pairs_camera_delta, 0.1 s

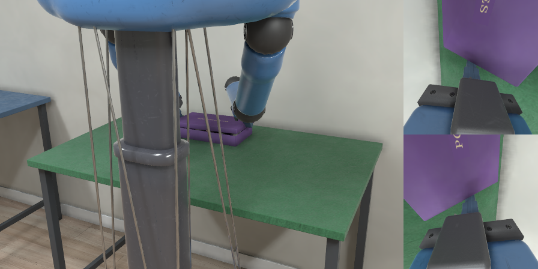R 193 -43 1859, 31 62 72, 36 -78 51, 0. L -102 -80 2015, 30 62 72, -36 77 -52, 0. Base. Camera 667, -2 -94 -34

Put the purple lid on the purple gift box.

R: position x=-5 y=+1 z=-1 rotation rx=+0.6 ry=-0.6 rz=+0.1 | L: position x=+2 y=+2 z=-4 rotation rx=+0.5 ry=+0.5 rz=+0.0 | base forward=+0 left=+0 turn_left=+0.0
